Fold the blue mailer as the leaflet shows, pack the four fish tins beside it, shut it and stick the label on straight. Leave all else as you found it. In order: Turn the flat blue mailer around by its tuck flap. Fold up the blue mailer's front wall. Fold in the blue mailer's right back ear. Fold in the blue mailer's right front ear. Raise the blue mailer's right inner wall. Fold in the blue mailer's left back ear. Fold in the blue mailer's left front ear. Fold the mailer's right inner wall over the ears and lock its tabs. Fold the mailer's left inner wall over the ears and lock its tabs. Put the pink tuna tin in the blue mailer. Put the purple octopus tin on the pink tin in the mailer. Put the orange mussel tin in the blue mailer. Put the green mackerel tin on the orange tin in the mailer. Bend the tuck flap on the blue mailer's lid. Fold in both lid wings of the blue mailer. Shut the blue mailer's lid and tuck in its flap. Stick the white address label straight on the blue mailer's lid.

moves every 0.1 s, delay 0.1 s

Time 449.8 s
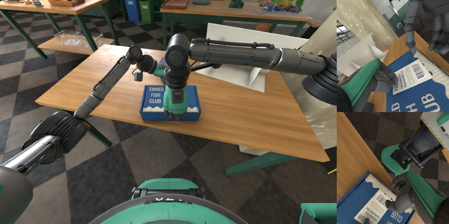C555 R508584318495583556508556417041t515519624i521575626m504576626r487575622l472577609e585532294 L505595350527596501404527497000t513451621i521448626m504450625r487449622l472447609e425574284 E500546

R500466493494500500500e499484500 Lt501499498i500506498m500501500
R508471498493506501500 L500502495t500505501i500502500m499499501
R521479506493516502500 L500502487i499501500
R533488511493524503500 L500502480
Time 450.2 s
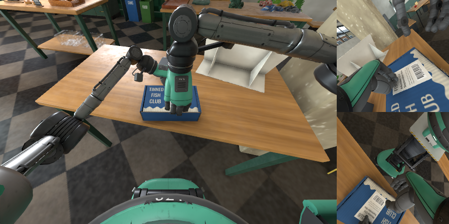C555 R512573316498588548500548412040t515519624i521575626m504575626r487575622l472577609e588528293 L506596348527596502404527497000t514455622i523448626m503450625r487449622l472447609e425575283 E500546

R537490513493527504500 L500502477499500500500t500502500e484507489
R537490513493527504500 L499502476
R536490513494527504500 L499502476t501491496i499507497m501502499
R536490513494527504500 L499502476t503480491i498513494m501505497
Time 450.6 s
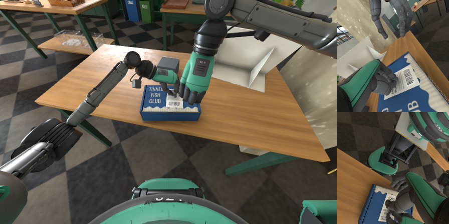C555 R525569321508591540469540414040t515519624i521575626m504575626r487575622l472577609e596529288 L505596340528596501404528497000t514456621i523449626m503450625r487449622l472447609e420577279 E500546

R537490513494527504500e521497482 L500501477t504475488i497515493m501507496
R537490513493527504500 L499501477
R537490513493527503500 L499501477t505478489
R537490513493527503500 L499500482i500511494
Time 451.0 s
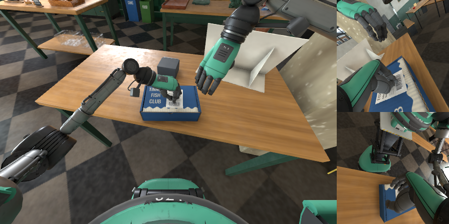C555 R541565326516596525433529431040t515519624i521575626m504575626r487575622l472577609e607529279 L505596330527596501404527497000t511452620i519455624m502449625r487449622l472447609e414580274 E500546

R538490514494527503500 L500500490t508478490i500511494
R538490514494526504500 Lm503509496
R538490513494526504500 Lt507482491i501509496m502508497
R530492510495521503500 Lt504491495i500505498m501506497
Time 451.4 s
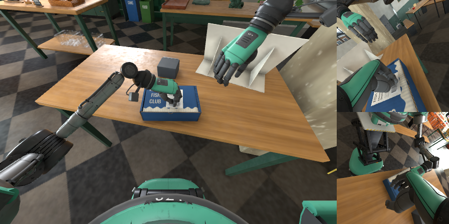C555 R557561331517598510411519458040t515519624i521575626m504575626r487575622l472577609e612529273 L505596328527596501404527497000t513450621i522454624m503448626r487449622l472447609e413580272 E500546

R516496505498512501500 Lt502500499i500500501m500504499
Lt501507501i500497501m501502499
Lt501506501i501497501m501501500
Lt501505501i501497501
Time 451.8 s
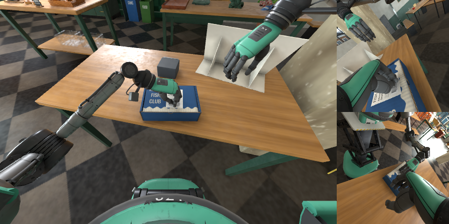C555 R561560332516598506407517467040t515519624i521575626m504575626r487575622l472577609e614529271 L505596328527596501404527497000t512453620i523453624m503449626r487449622l472447609e413580272 E500546

Lt500504501
hold
Lt500506501i501495501m500499500r500498500l500498500
Lt500515502i502487503m499489501r500491500l499492501
Lt499525502i501477503m499482501r500480500l499481500
Lt500524502i500478502m500478501r501484500l499481500
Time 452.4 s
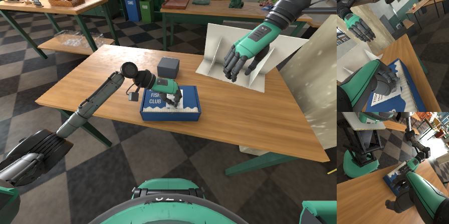C555 R561560332517598506407518467040t515519624i521575626m504575626r487575622l472577609e613529271 L505596328527596501404527497002t513460621i524443627m502443626r487444622l472442610e413580273 E500546

Lt501522502i499485499m501486499l501487499
Lt502519503i498494499r500493500l501493499
Lt503518503i498498499m501499499
Lt503518503i499500499
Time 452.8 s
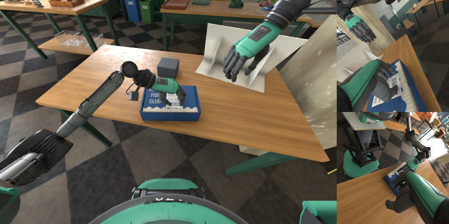C555 R561560332517598506407518467040t515519624i521575626m504575626r487575622l472577609e613529271 L505595328528596501404528497034t513474621i523425627m503425625r488428622l472425609e413580273 E500546

Lt503518503
Lt504517503i500500499
Li499500500
Lt504515503i499501500
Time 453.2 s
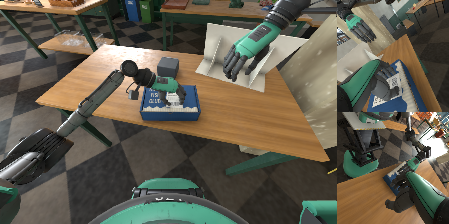C555 R561561332517598506407518467040t515519624i521575626m504575626r487575622l472577609e613529271 L505595328528596501404528497036t515477623i522426626m504426625r487426622l472424609e413580273 E500546

L498507504
L498507511t504516502
L498508517t502517502
L499508521t498518501
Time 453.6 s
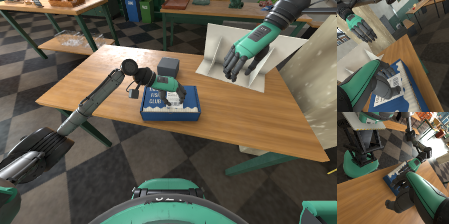C555 R561560332517598506407518467040t515519624i521575626m504575626r487575622l472577609e613529272 L505594330527596501404527497036t522477625i521426626m504426625r487426622l472424609e415579275 E500546

L499508523t494518501
L498509525t491518500
L498510525t489517500
L498510525t487516500
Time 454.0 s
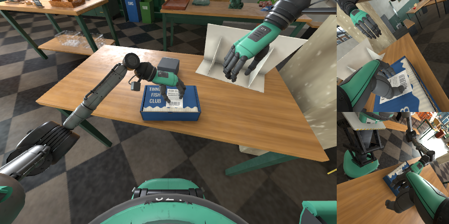C554 R561560332517598507407518467040t515519624i521575626m504575626r487575622l472577609e613529272 L506594338527596500404527497040t528481625i521426626m504426625r487426622l472424609e419577280 E500546

L499510524t485514500
L499511524t483513500
L499511525t481511500
L498512525t480510500
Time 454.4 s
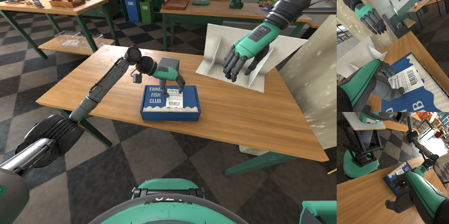C554 R561560332517598507407518467040t515519624i521575626m504575626r487575622l472577609e613529272 L506594346527596500404527497044t525485625i521426626m504426625r487426622l472424609e424574284 E500546

L499504520t478507499
L499493513t479506498
L500480506t483504498
L500468501t499497499
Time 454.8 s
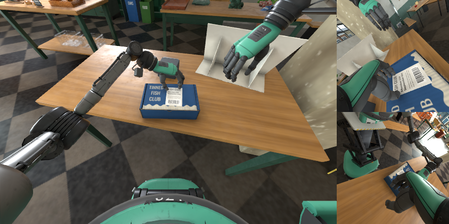C555 R561560332517598506407518467040t515519624i521575626m504575626r487575622l472577609e613529271 L505592352526596500404526497049t503490624i521426626m504426625r487426622l472424609e426571286 E500546

L500471499t511492501
L500484498t514491501
hold
hold
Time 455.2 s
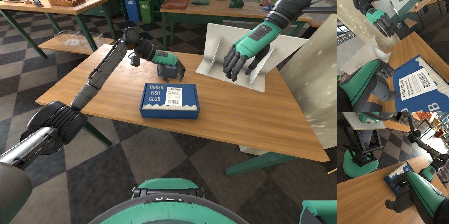C555 R561560332517598506407518467040t515519624i521575626m504575626r487575622l472577609e613529271 L505583352527596501404527497041t512482624i521426626m504426625r487426622l472424609e426568288 E500546

L500500501
L501501500500500501500t501499500
L502506496500502507500
L503513493500504514500
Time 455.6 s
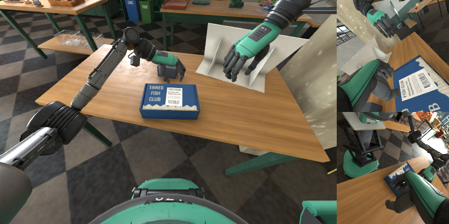C555 R561560332517598506407518467040t515519624i521575626m504575626r487575622l472577609e614529271 L505583352526596501404526497039t515480624i521426626m504426625r487426622l472424609e427568288 E500546

L504517491500505518500
L504518492501505518500
L503517494501503512500
L501516497
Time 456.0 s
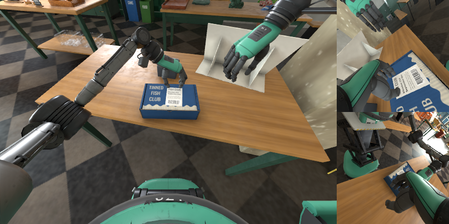C555 R561560332517598506407518467040t515519624i521575626m504575626r487575622l472577609e613529271 L506590349503600500400503504039t515480624i521426626m504426625r487426622l472424609e430565291 E500546

L499515499
L499514500
L500509500
L500504500
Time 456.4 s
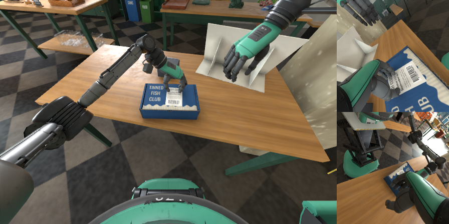C555 R561560332517598506407518467040t515519624i521575626m504575626r487575622l472577609e614529271 L506595349502600500400502504039t515480624i521426626m504426625r487426622l472424609e430566290 E500546

hold
R500500501 L500503501
L500497501
L500490499
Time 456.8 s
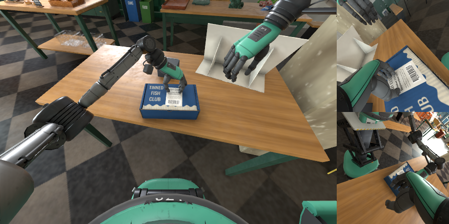C555 R561560332517598506407518467040t515519624i521575626m504575626r487575622l472577609e613529271 L506595349501600500400501504039t515480624i521426626m504426625r487426622l472424609e430566290 E500546

L500489491
L499493482
L498498477e484506493
Re500496500 L498498478
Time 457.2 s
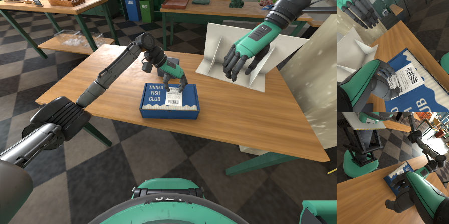C555 R561560332517598506407518467040t515519624i521575626m504575626r487575622l472577609e613529271 L506592344502600501400502504039t515480624i521426626m504426625r487426622l472424609e426567288 E500546

L498503486
L499508494
L500511499
L500511500
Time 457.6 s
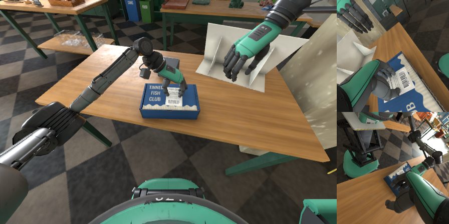C555 R561560332517598506407518467040t515519624i521575626m504575626r487575622l472577609e614528271 L505594339502600501400502504039t515480624i521426626m504426625r487426622l472424609e424569287 E500546

hold
L500503500
hold
L500502500
